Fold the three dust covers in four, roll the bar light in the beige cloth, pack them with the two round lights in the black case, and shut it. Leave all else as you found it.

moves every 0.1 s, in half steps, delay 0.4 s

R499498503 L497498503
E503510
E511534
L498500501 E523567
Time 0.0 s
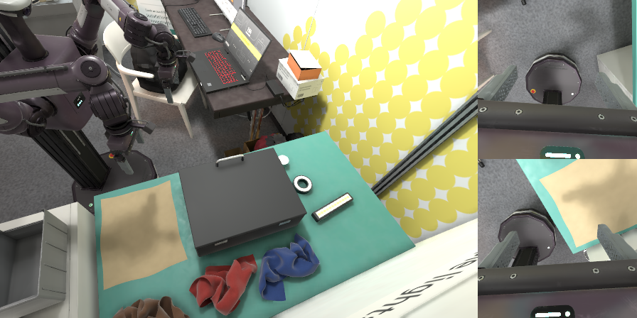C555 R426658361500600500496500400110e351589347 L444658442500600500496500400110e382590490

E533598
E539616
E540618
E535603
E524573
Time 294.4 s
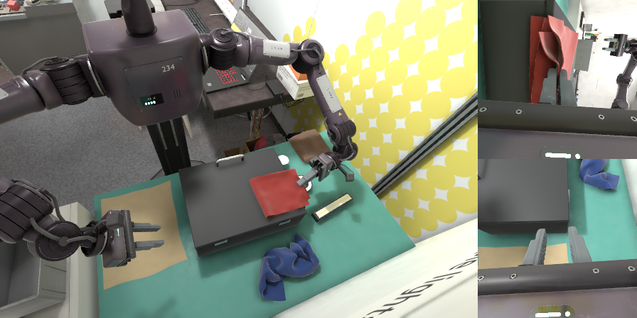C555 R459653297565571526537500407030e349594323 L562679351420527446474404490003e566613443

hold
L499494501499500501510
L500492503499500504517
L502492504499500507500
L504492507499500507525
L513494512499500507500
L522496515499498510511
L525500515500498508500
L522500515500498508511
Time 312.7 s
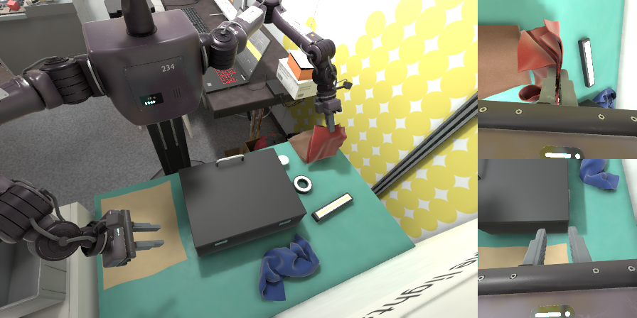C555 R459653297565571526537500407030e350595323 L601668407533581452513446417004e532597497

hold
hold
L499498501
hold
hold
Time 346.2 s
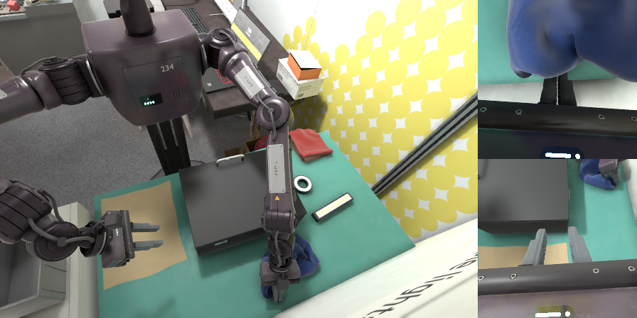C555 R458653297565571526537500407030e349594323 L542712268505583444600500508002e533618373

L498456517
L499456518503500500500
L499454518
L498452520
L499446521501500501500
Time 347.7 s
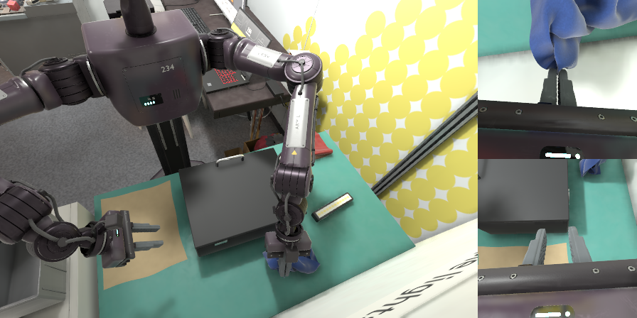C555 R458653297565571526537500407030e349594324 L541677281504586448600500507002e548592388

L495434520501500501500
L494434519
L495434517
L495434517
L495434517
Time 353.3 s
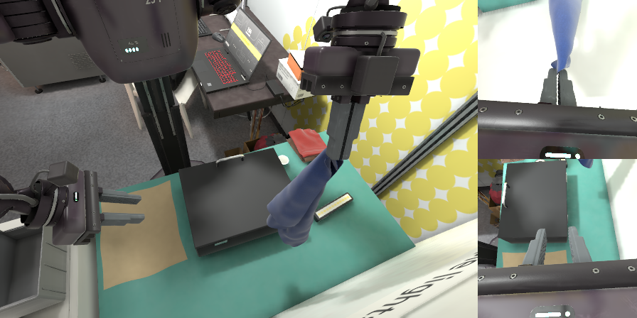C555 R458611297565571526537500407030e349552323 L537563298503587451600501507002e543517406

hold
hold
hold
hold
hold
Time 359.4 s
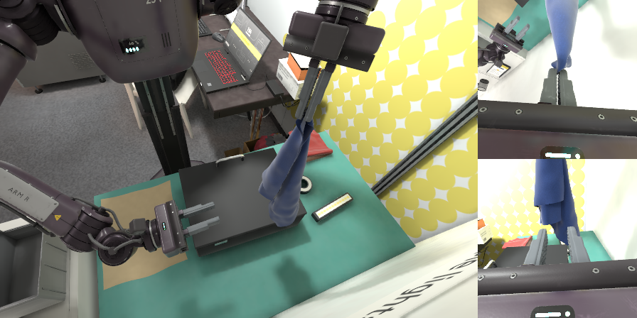C555 R494633306593496536536500407027e369594320 L528565316482589457589495454002e549517421

R502498507 L496502504497528497500
R500496508500500500497 L496502504497528497500
R499496507500500500497 L496502504500526497500
R500496506 L496502504498526496500
R502498507 L496502504498528496500
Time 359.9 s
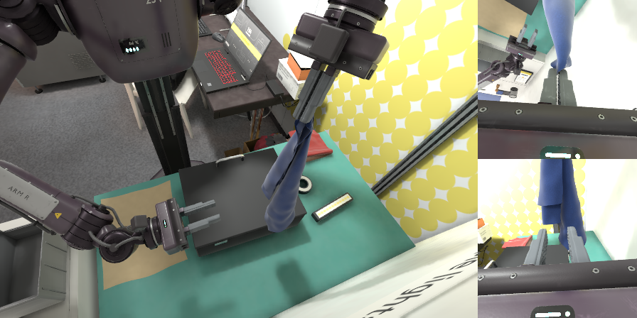C555 R495633307593497536536500407027e369594320 L528566317473588462573493432002e549517421

R502498507 L496502504498528496500
R502496507 L496502504498528496500
R502496507 L497502506500528494500
R502496507e508496494 L496500504500528494500
L496500504498528496500
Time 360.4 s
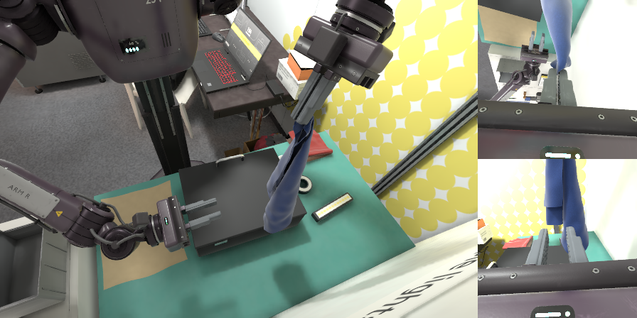C555 R495632309593497536536500407024e369594320 L527567317466589468552489415002e547515419

R502496504 L496502504498528496500
R502498507 L496502504498526496500
R502498507 L496504504498526496500
R502498507 L496502504498528496500
R503496508 L496502504498528496500
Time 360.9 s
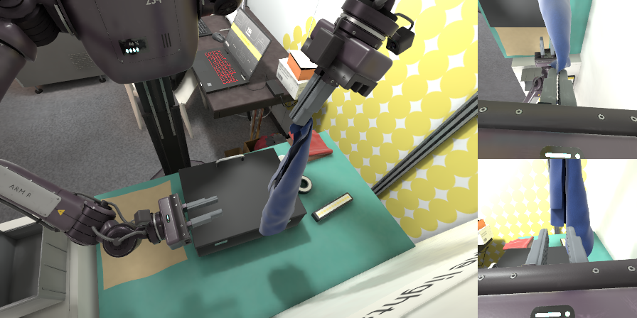C555 R496632310593497536536500407024e369593320 L526567318463590477526487404002e542512414

R502496507500500500497 L496502504498526496500
R502498504 L497500506500522497500
R502498504 L497500506500516497500
L499500504500508497500
hold
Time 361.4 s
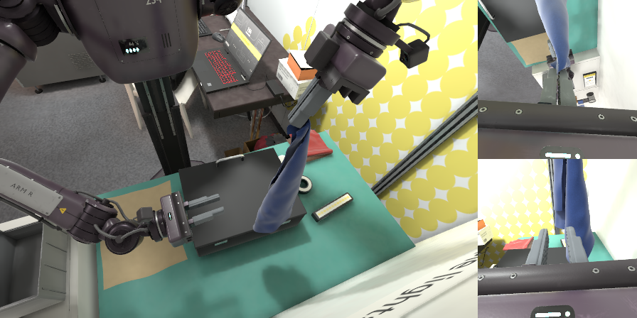C555 R497631311593497536536500407024e369593320 L526568318462591486500485401002e536509410

hold
hold
hold
hold
hold
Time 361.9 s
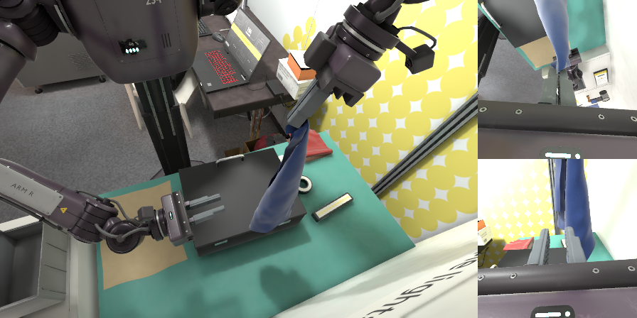C555 R497631311593496536536500407021e370593320 L526568318462592490490485402002e533507408

hold
hold
hold
hold
hold
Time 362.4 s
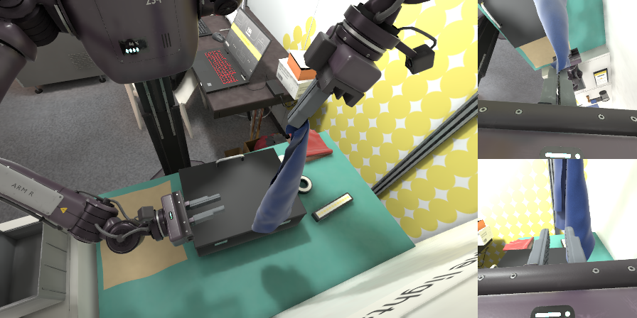C555 R497631311593497536536500407021e370593320 L526569318462592490490485402002e533507408

hold
hold
hold
hold
hold
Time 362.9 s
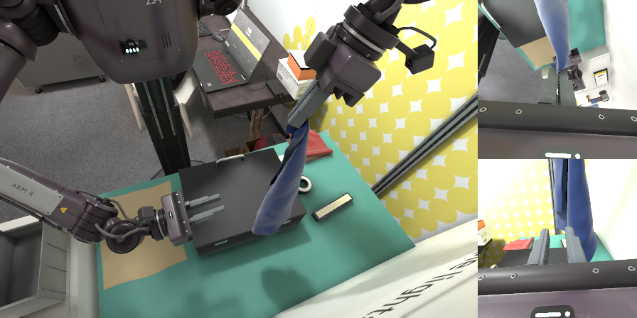C555 R497631311593497536536500407021e370593320 L526569318462592490490485402002e533507408

hold
hold
hold
hold
hold
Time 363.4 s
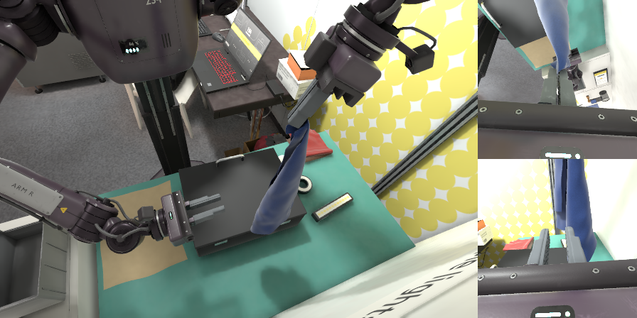C555 R497631311593497536536500407021e370593320 L526569318462592490490485402002e533507408

hold
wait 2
R500490503e506494500 L499492501e501498487
R500474503e506478500 L499476501e501482487
R499460501e506464500 L499460504e498466490
R497452503e504458498 L497450506e494458492
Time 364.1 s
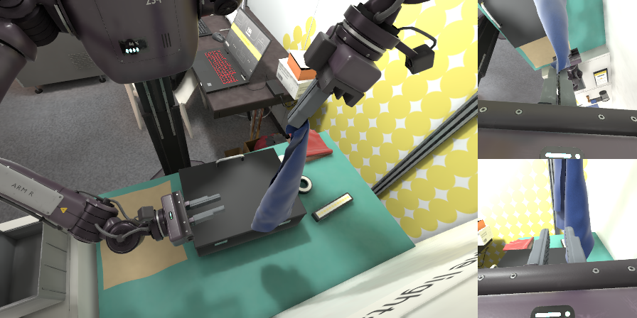C555 R497631311593497536536500407021e370593320 L526569318462592490490485402002e533507408

R499450504e504458498 L497450506e493458490
R499456504e506460500 L499456504e495462490
R499468501e508466500 L499470501e502468489
L499486501e502484489
L500498503e500500492
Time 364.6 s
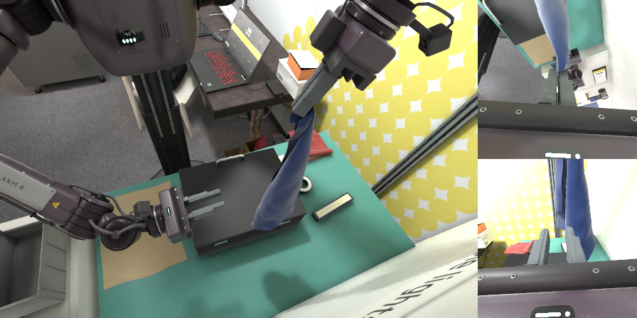C555 R498623311593496536536500407021e369586320 L526561318462592490490485402002e533500407

Le497504492
hold
hold
hold
hold
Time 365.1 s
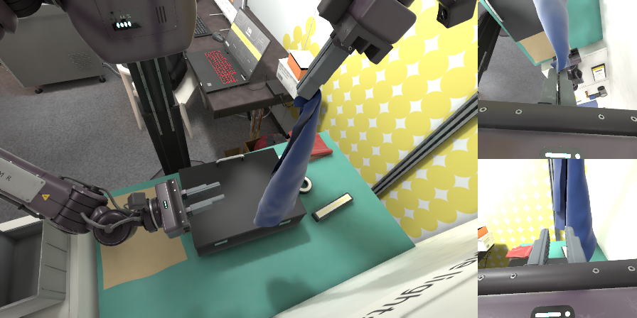C555 R497617311593497536536500407021e370578320 L526554318462592490490485402002e534493407

hold
hold
hold
hold
hold
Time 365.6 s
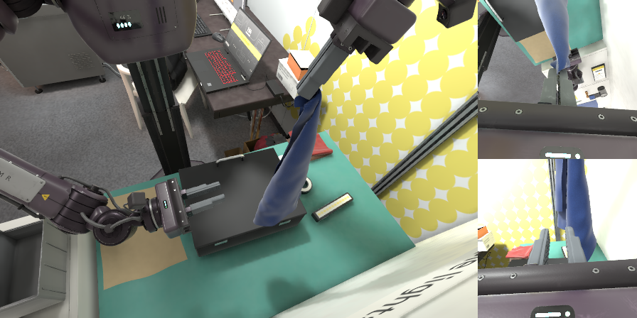C555 R497617311593497536536500407021e370578320 L526554318462592490490485402002e534493407

hold
hold
hold
hold
hold
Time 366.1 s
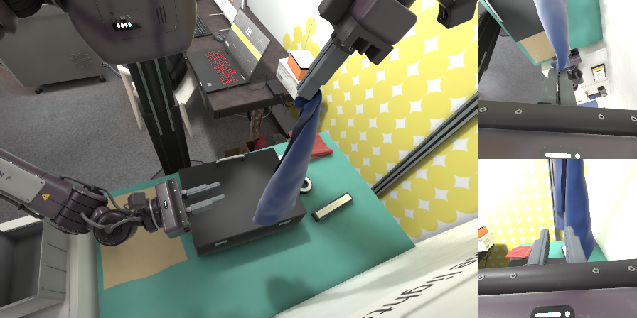C555 R497617311593497536536500407021e370578320 L526554318462592490490485402002e533493407

hold
hold
R499500504 L499496504500494503500
R499502504500502497503 L499494504500488503500
R497506506500504497500 L497492506503482503500
R499508507500506497500 L496490504504478504500
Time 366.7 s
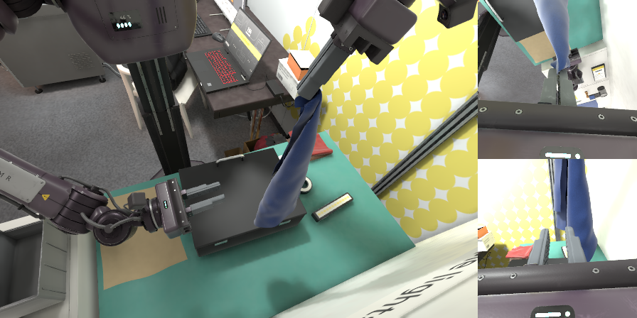C555 R497617311593497536536500407021e370578320 L526554318462592490490485402002e534493407

R497508506501506496500 L497488506503474506500
R496508507501504496500 L496488507502474504500
R497508506501506496500 L496490507503474506500
R499510507501506496500 L495490506503474506500
R497510506501504496500 L496490504503474506500
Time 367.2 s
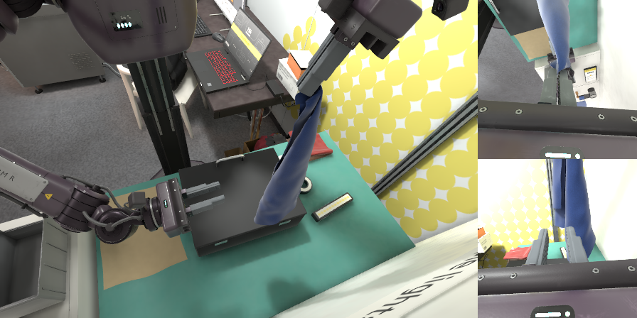C555 R497618312594495533533499406024e369580321 L525553318461591487503487401002e536494409

R497512506501504496503 L497488506503474506500
R497512506501506496500 L496488507503474506500
R496512507501506496500 L495490509504474504500
R497510506500506494500 L495490509504474504500
R497512506501506496500 L495488506503474506500
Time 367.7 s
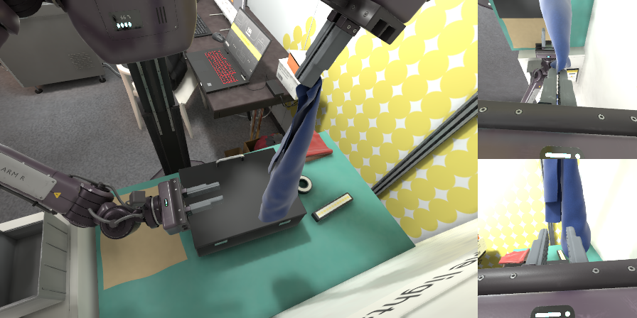C555 R497621313595491529529500404024e369584323 L525550319461590479529490405002e541496414

R497512506501506496500 L495488506503474506500
R497512506501504496503 L496490507502474504500
R497514506501504496500 L496488507502474504500
R496514504501506496500 L495488509503474506500
R497514506500506494500 L493488507503474503500
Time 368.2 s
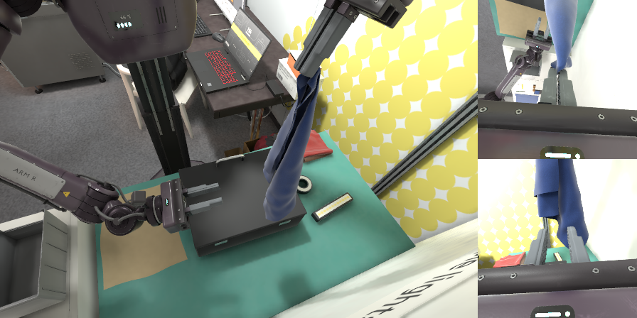C555 R496625314596486523524500403027e369588325 L524547320463589473552496415002e545499418

R499512507500506494500 L495488506499474501500
R499514507500506494500 L495488506497472500500
R500514506500506494500 L495488509497472500500
R503516508503506494500 L493488507497474500500
R504516507501506493500 L493488507499474501500
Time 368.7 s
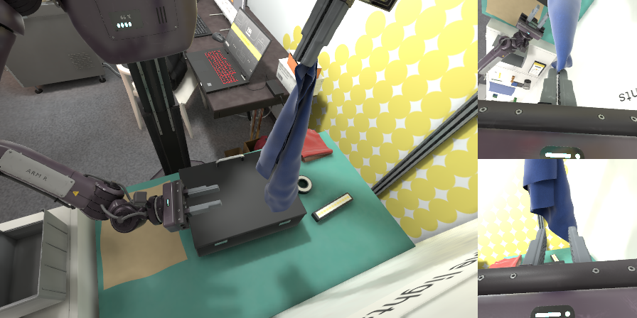C555 R496629315597482519519499402030e370593329 L523544322467588466572500431002e548501421

R506516508500506494500 L493488507499474501500
R504516507500506494500 L493488507497474500500
R507516507501506493500 L492488509497472500500
R509518508501506493500 L490488510499472501500
R507518510500506494500 L490488510499474501500
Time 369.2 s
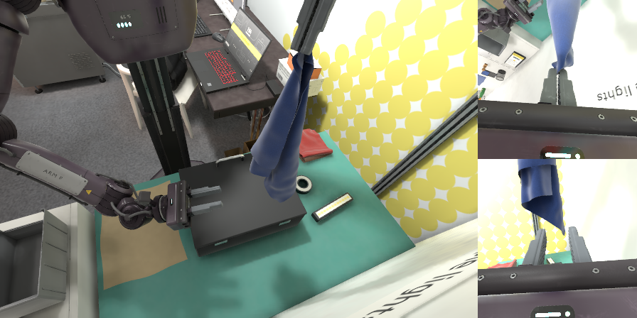C555 R497634317596475512513499401030e374601334 L522541323478587456589500454002e550502426

R507518510500506494500 L492490509497474500500
R509520508501506496500 L492488509497474500500e489488503
R509518508501506496500 L490488510497474500500
R506514508500506494500 L490490507499478501500
R504510507501504496500 L492492506499486501500
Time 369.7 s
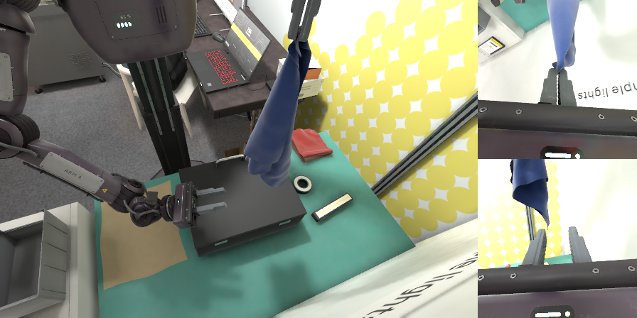C555 R500640318595470507507499400030e379607340 L520538325489586449598500479002e550502428

L496496504500492500500
R499500501
hold
hold
hold
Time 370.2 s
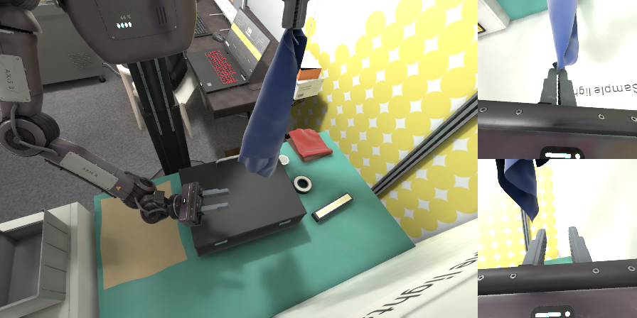C555 R502644320594466503503500400030e384611344 L518536326498585447600501497002e548499429

R499498501
hold
L496500502
hold
L496498502
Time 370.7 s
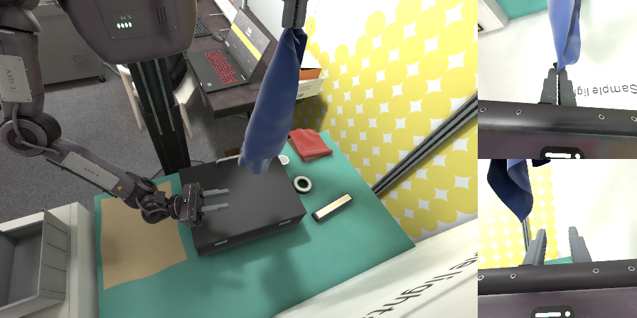C555 R502644320594466502503500400030e384612345 L519536326499585447600500499002e547499429

hold
hold
hold
hold
hold
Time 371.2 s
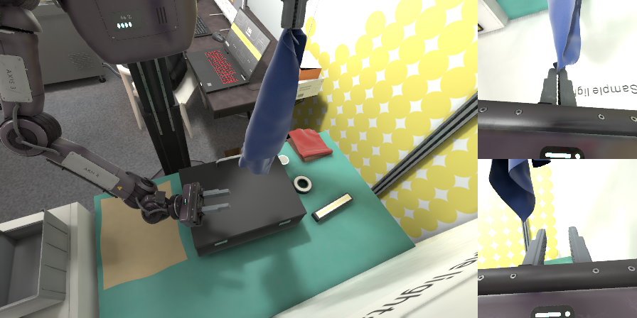C555 R502644320594466502503500400030e384612345 L518536326499585447600500499002e547499429

hold
hold
hold
hold
hold
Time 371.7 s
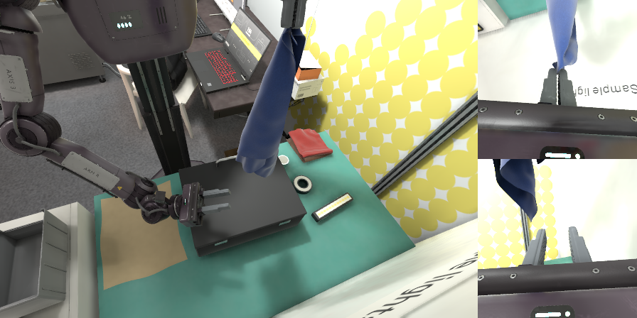C555 R502644320594466502503500400030e384612345 L518536326499585447600500499002e547499429

hold
hold
hold
hold
hold
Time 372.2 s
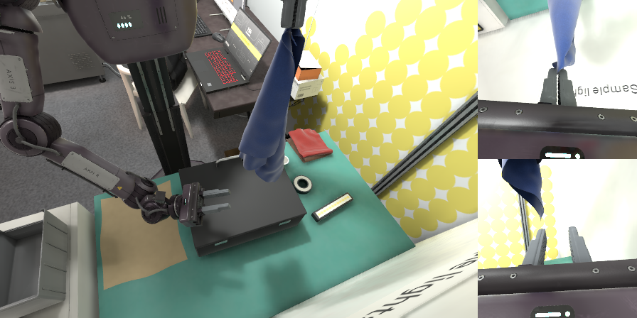C555 R502644320594466502503500400030e384612345 L518536326499585447600500499002e547499429

hold
hold
hold
hold
hold
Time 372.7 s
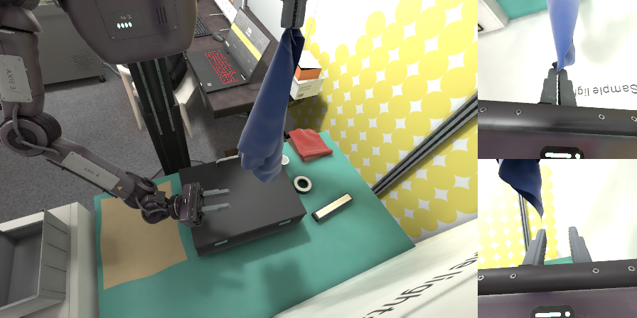C555 R502644320594466502503500400030e384612345 L518536326499585447600500499002e547499429

hold
hold
hold
hold
hold
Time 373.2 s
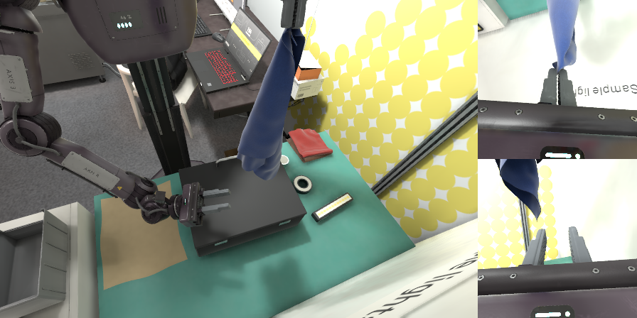C555 R502644320594466502503500400030e384612345 L518536326499585447600500499002e547499429

hold
hold
hold
hold
hold
